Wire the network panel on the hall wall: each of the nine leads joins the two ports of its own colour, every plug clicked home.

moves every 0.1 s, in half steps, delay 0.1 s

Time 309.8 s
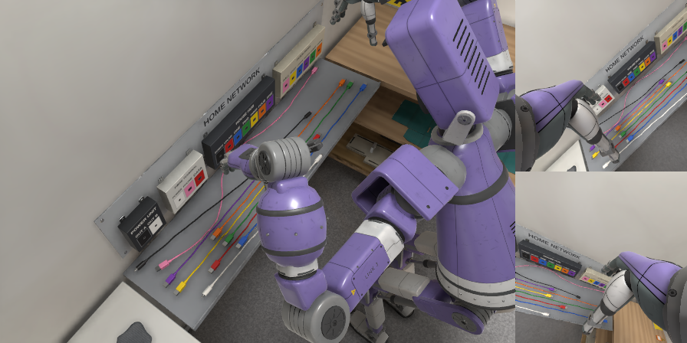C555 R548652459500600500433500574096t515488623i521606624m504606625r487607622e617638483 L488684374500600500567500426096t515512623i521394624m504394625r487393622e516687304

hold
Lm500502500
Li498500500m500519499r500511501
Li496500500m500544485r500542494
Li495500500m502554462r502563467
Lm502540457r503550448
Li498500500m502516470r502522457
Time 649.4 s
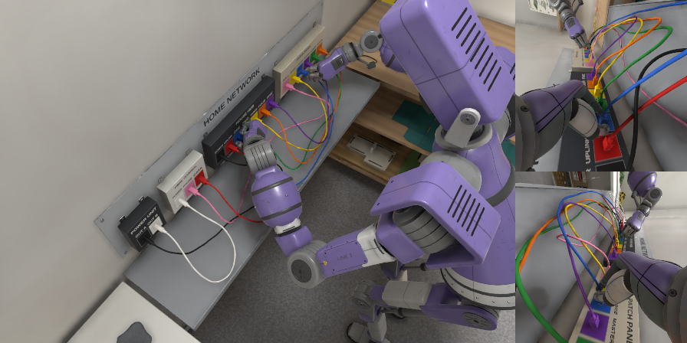C555 R532739517435562545443500418000t515538624i517554626m506544564r490542556e642716488 L476738447438567542450508414008t515470624i515436625m507457574r490460566e521736348

R488500511t501514496i502485495
R486500515i501485494
R483500517t500514495
R480498521
R479498522
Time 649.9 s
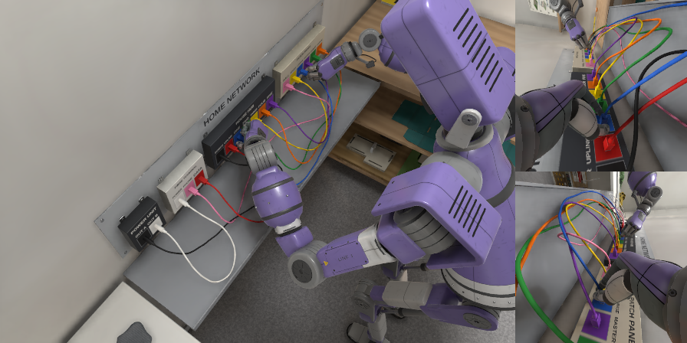C555 R532739518436562544443500418000t516539625i516552625m507545563r490543556e640716488 L477738447438566542450508414008t515470624i515436625m507457574r490460566e521736348

R481498525
R481498528
R479498529
R477498530
R479498529
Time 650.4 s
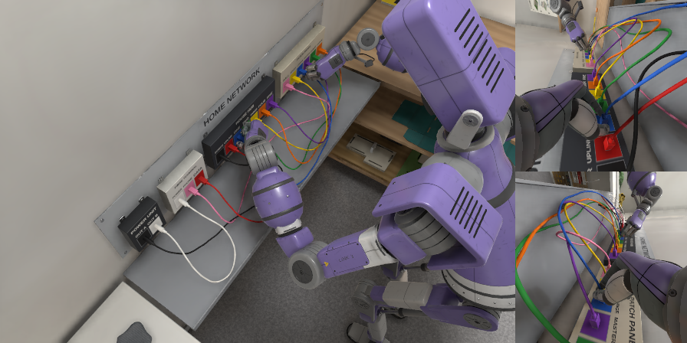C555 R531739517436563543444500417000t518539624i517551625m507545563r490543556e638716489 L477738447438566542450508414008t515470624i515436626m507457574r490460566e521736348

R484498526
R489498520
hold
R488496518
hold
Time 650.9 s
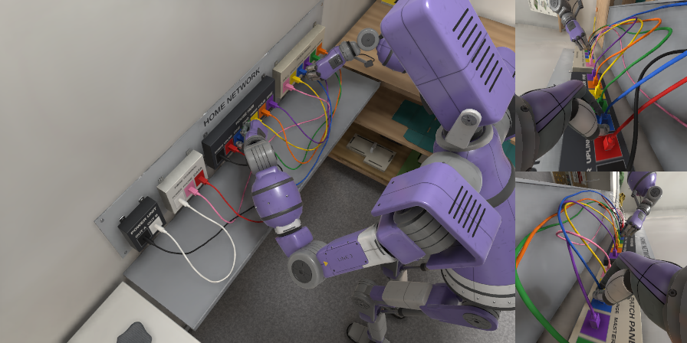C555 R531739517436563544444500417000t518539624i517551625m507545563r490543556e639716489 L476738447438566542450508414008t515470624i515436626m507457574r490460566e521736348

hold
R494498509501500502500 L498500501t500504501i499497500
R500500503500500500500t498507497i501495498m500500502r500499502 L502500499t500506501i499495500
R500500500500500500500t497494499i499508500m500500504r500498506 L502500499i500495500
R502498499t497486500i498516500m500499508r500499507 L503498498
R510486493t497484500i498518500m500499505r500500507 L510488490
R524476486i499513500r500499505 L521476481
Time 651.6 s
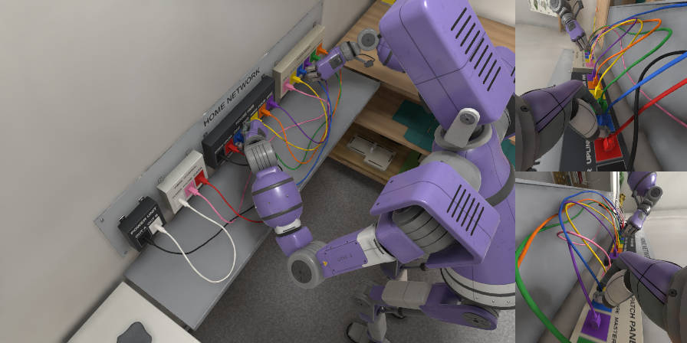C555 R531739518435563543444500417002t516534624i516558625m507544568r490541561e640716489 L477737447438566542450508414016t515474625i515431626m507457574r490460566e521736347

R543466482t500496500i500505500m499500502 L533464467
R558460479i500500501 L540458455e507504471
R570454481m500500502 L542454441e507502461
R577452485i500499500m500500502 L542452434e502498454
R576458486m500500502 L538456432e498494452
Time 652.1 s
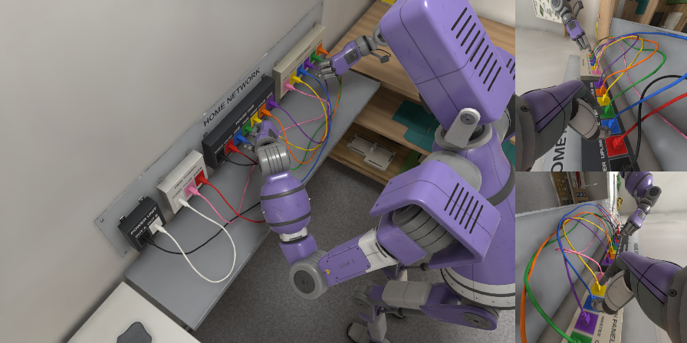C555 R543730513435563544444500417018t515524624i515570626m506544572r490540566e654707489 L485728437438566542450508414017t515475625i515431626m507457574r490460566e522737340

R570460488m500500502 L533460436e500492454
R558466492 L528468446e500492461
R553472495 L522472455e499492467
R540480499 L518480466e498494477
R529484499 L512484475
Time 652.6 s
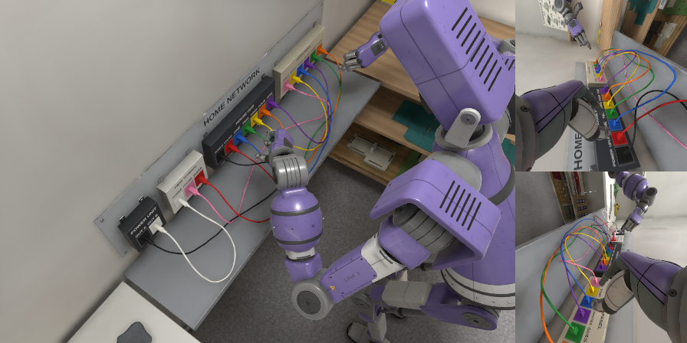C555 R560720510435563543444500417018t515524624i515570625m506543574r490540566e669700483 L494718422438566542450508414017t515475625i515431626m507457574r490460566e523735329

R516492501 L505492487
R506498501
hold
hold
hold
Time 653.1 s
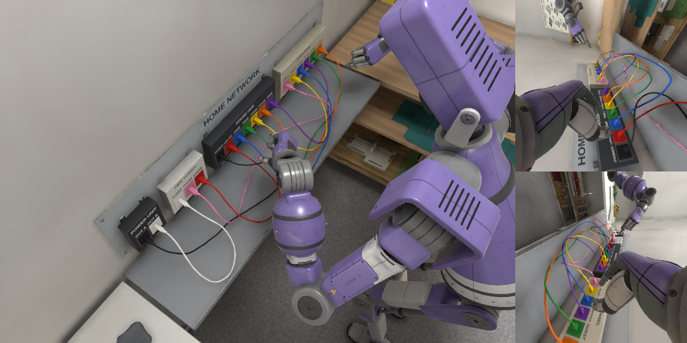C555 R564718510435563543444500417018t515524624i515570625m506543574r490540566e671702481 L495716418438567542450508414017t515475625i515431626m507457574r490460566e522734327

hold
hold
hold
hold
hold
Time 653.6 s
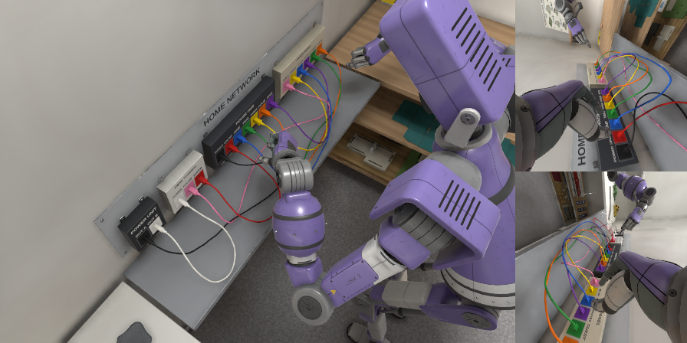C555 R564718510435563543444500417018t515524624i515570625m506543574r490540566e671702481 L495716418438567542450508414017t515475625i515431626m507457574r490460566e522734327

done
